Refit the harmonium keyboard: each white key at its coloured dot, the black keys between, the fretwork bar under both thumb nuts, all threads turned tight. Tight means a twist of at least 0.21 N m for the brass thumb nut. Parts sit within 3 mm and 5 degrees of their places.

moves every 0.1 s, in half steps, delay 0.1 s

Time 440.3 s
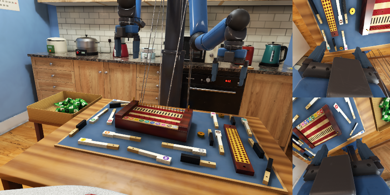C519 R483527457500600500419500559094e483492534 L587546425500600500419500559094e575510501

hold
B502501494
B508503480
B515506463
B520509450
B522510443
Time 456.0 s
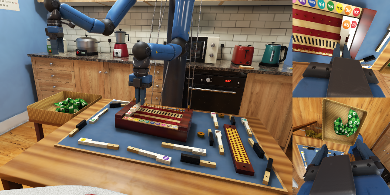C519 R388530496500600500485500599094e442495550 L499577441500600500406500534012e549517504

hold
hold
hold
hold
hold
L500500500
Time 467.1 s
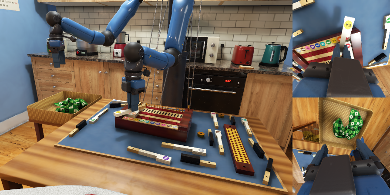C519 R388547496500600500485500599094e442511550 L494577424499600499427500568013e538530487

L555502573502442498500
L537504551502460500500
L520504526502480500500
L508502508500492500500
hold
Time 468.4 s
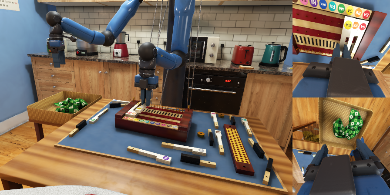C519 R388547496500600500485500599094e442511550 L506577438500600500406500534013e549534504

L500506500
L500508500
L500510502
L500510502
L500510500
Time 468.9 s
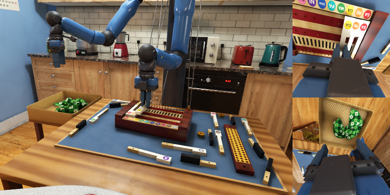C519 R388547496500600500485500599094e442511550 L506580439500600500406500534013e550534504

L502510500
L502510500
L500510500
L500510500
L500510500
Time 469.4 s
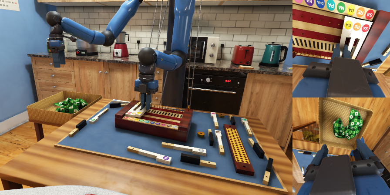C519 R388547496500600500485500599094e442511550 L506583438500600500406500534013e550534505

L500508500
hold
L500502502500500500510
L500502502500500500505
hold
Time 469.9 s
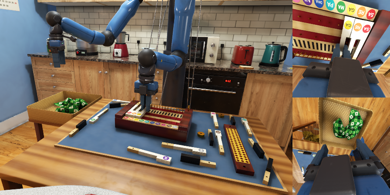C519 R388547496500600500485500599094e442511550 L506584438500600500406500534013e550534504

hold
L500500500
hold
hold
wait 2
L500488500
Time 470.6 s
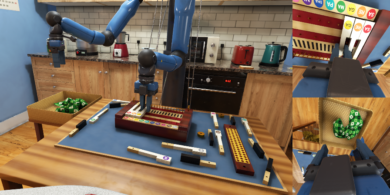C519 R388547496500600500485500599094e442511550 L506584439500600500406500534018e550534505

L498476500
L484478502
L464486505500498500503
L428494509
L398498512
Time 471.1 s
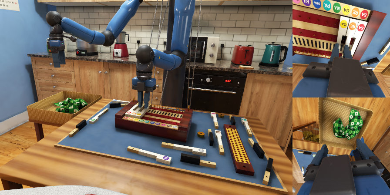C519 R388547496500600500485500599094e442511550 L502580439500600500406500533018e548533503

L382500516500498500500
L374500518
L370500518500498502500
L374506518500498502500
L392524514
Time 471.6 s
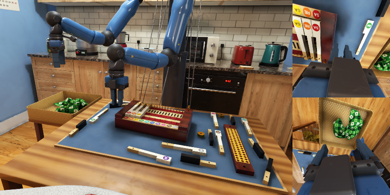C519 R388547496500600500485500599094e442511550 L469580444501600500405501532021e532530493

L416540511500498502500
L450542507
L478536504
L494520500
hold
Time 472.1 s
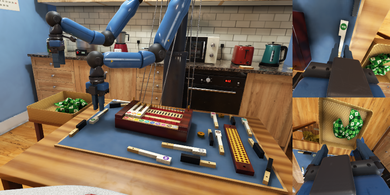C519 R388547496500600500485500599094e442511550 L450589447500600500405500530021e518525488

hold
L502500500
hold
hold
hold
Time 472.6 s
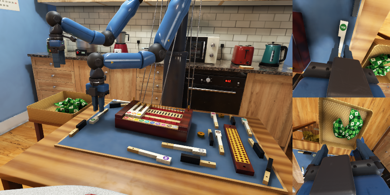C519 R388547496500600500485500599094e442511550 L450590447500600500405500530021e519525488

L500506500
L500514500
L502518500
L502518500
L500516500
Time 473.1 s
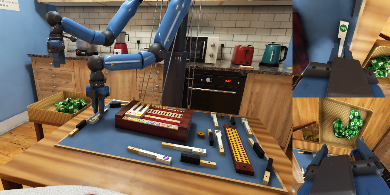C519 R388547496500600500485500599094e442511550 L450593447500600500405500530021e518525488

L500512500
L500508500
L500504500500500500486
hold
hold
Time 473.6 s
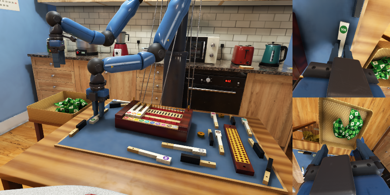C519 R388547496500600500485500599094e442511550 L450596447500600500405500530021e518524487

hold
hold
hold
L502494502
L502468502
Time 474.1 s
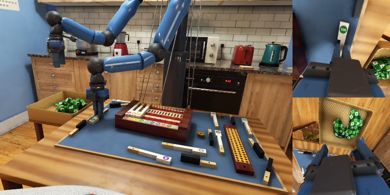C519 R388547496500600500485500599094e442511550 L450596447500600500405500530012e518524487

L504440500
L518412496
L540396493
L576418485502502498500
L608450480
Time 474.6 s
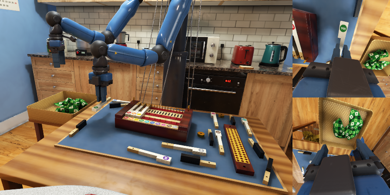C519 R388547496500600500485500599094e442511550 L456575446499600499405499531012e522526489

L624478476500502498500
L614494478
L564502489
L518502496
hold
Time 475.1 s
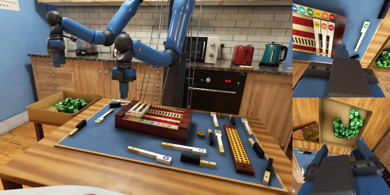C519 R388546496500600500485500599094e442511550 L481571440500600500405500532003e537531494

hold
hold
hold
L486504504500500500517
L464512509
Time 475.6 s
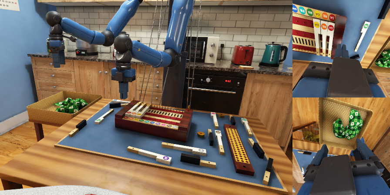C519 R388547496500600500485500599094e442511550 L481571440500600500405500532003e537531494

L434522515500502500500
L410534519
L412554519
L428568515500502502500
L458562509
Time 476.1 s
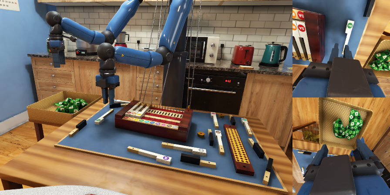C519 R388547496500600500485500599094e442511550 L461582445501600500406501533020e527528490

L486546506
L498524502
hold
L500500500
hold
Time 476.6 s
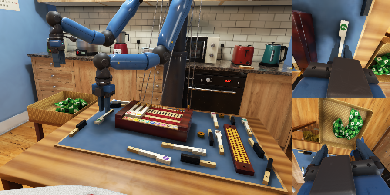C519 R388547496500600500485500599094e442511550 L457590446500600500406500534020e524527490

hold
hold
hold
L500506500
L498512500
L498518500
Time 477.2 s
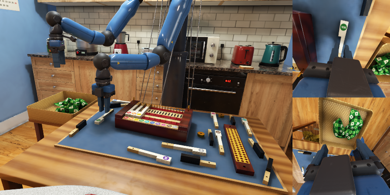C519 R388547496500600500485500599094e442511550 L457591446500600500406500534020e524527490

L500520500
L500516500
L500512500
L500508500
L502504500500500500486
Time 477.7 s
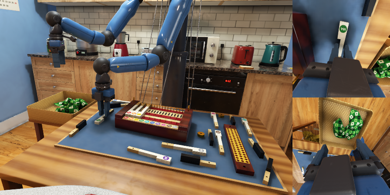C519 R388547496500600500485500599094e442511550 L457595446500600500406500534020e523527489

hold
hold
hold
hold
hold
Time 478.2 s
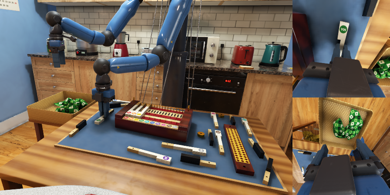C519 R388547496500600500485500599094e442511550 L457596446500600500406500534012e523527489

L500494500
L500470500
L500440500
L506410500
L518396496
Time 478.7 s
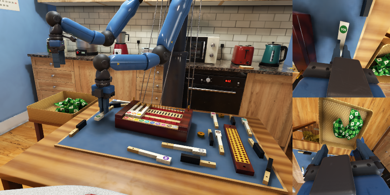C519 R388547496500600500485500599094e442511550 L457589446500600500406500534012e524527490

L548418491
L582448483
L610476478
L626494474
L632502474
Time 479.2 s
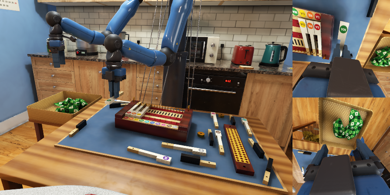C519 R388547496500600500485500599094e442511550 L473571442499600500406499534012e533530492

L628504474
L612514478
L588524483
L554526489
L524522494
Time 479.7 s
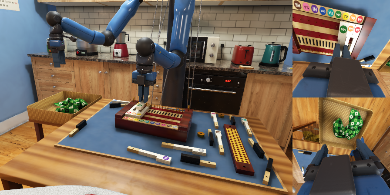C519 R388547496500600500485500599094e442511550 L505573435499600500406499534012e547533500

L508512498
hold
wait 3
L500500500
hold
hold
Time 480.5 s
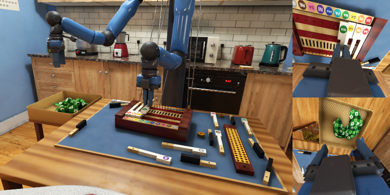C519 R388547496500600500485500599094e442511550 L508576434500600500406500534012e548533502

L500500500
L500502500
L500504500
L500508500
L500510500
L502510500
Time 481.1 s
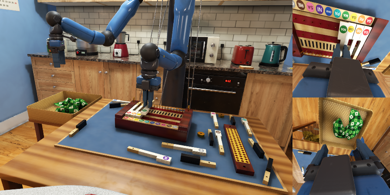C519 R388547496500600500485500599094e442511550 L508578434500600500406500534012e548533502

L502510500
L500510500
L500510500
L500510500
L500508500
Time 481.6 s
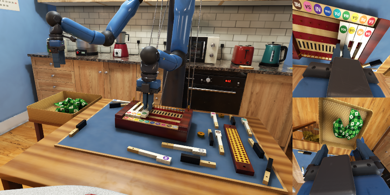C519 R388547496500600500485500599094e442511550 L508581434500600500406500534012e549533502

hold
L500502500500500500510
L500500500500500500505
hold
hold
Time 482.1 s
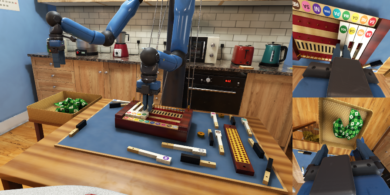C519 R388547496500600500485500599094e442511550 L508582434500600500406500534012e549533502

hold
hold
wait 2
L520474500500486500500
L542452499500466500504
L574458497500440500500
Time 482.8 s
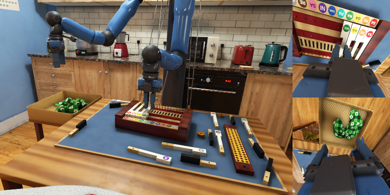C519 R388547496500600500485500599094e442511550 L511578434500600500403500526017e549533503

L602474496500416500500
L618488494500404500500
L624496494500400500500
L626500494500398498500
L624502494500398498500
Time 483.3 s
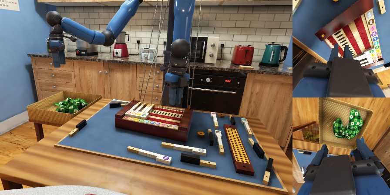C519 R388547496500600500485500599094e442511550 L541573432499600500417499445021e552534509

L624500494500398498500
L626500492502398498500
L626500492502398498500
L626500494500398498500
L626500492500396498500
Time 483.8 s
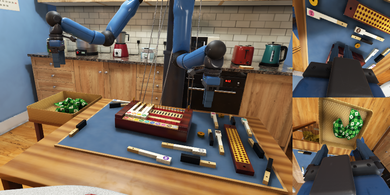C519 R388547496500600500485500599094e442511550 L575573430499600500500500400021e553534505

L626502492500396498500
L626508494500398498500
L624518494500400498500
L610544494500412498500
L588568493500430498500
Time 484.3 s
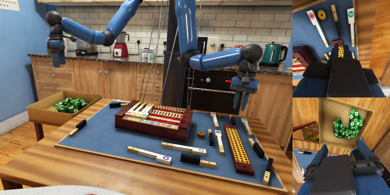C519 R388547496500600500485500599094e442511550 L609576427499600500582501443021e563532493

L554568497500456498500
L524554498500480498500
L508530498
hold
L500500500
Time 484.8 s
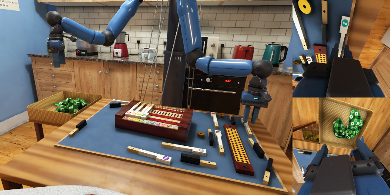C519 R388547496500600500485500599094e442511550 L620590427500600500595501469021e569530488

hold
hold
L500508500
L500516500
L500520500
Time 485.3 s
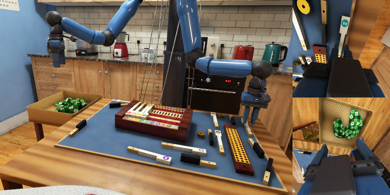C519 R388547496500600500485500599094e442511550 L620591427500600500595500468021e569530488

L500522500
L500520500
L500514500
L500508500
L500504500500498500486
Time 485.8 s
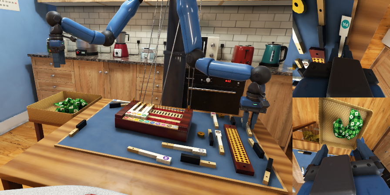C519 R388547496500600500485500599094e442511550 L620596427500600500595500468021e569530488

hold
hold
hold
hold
hold
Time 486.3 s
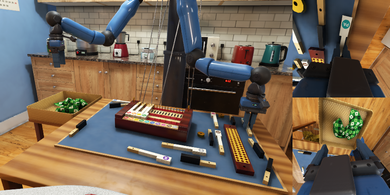C519 R388547496500600500485500599094e442511550 L620597427500600500595500469011e569530488

L500494500
L500468500
L498438500500504500500
L484408502500516500500
L462396503500532500500
L430418505500560500500
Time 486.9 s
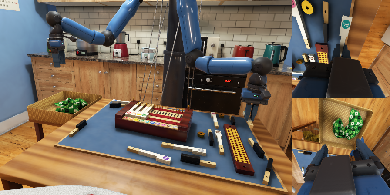C519 R388547496500600500485500599094e442511550 L618584427500600500593500464011e568530489

L402452506502584500500
L388480506502596502500
L384496508502602502500
L384502508500604502500
L384502508500602502500
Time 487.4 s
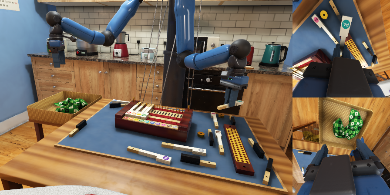C519 R388547496500600500485500599094e442511550 L592571429501600500541500409011e557533498

L382500508500602502500
L382500508500604502500
L382502508500604502500
L382502508500604502500
L382502506500604500500
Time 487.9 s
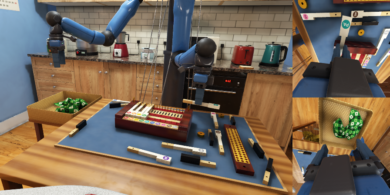C519 R388547496500600500485500599094e442511550 L560571432500600500447500415011e552534508

L382502506500602500500
L382502508502602502500
L384504508502602502500
L398514506500590502500
L418522505500572502500
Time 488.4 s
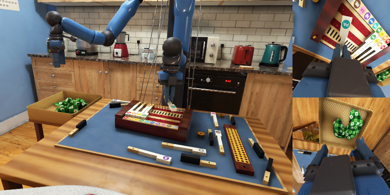C519 R388547496500600500485500599094e442511550 L528572434501600500400501497011e552534507

L450526503500544502500
L476522502500520502500
L492512500
L498504500500502500500
L500500500
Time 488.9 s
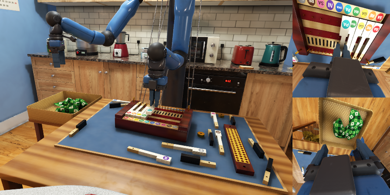C519 R388547496500600500485500599094e442511550 L515577435500600500406500533011e551534505

hold
hold
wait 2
L502500500
L502504500
L500506500500498500500
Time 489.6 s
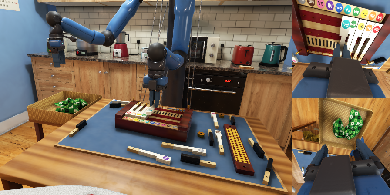C519 R388547496500600500485500599094e442511550 L515577435500600500406500534011e551534505

L500508500
L500510500
L500510500
L500510500
L500510500
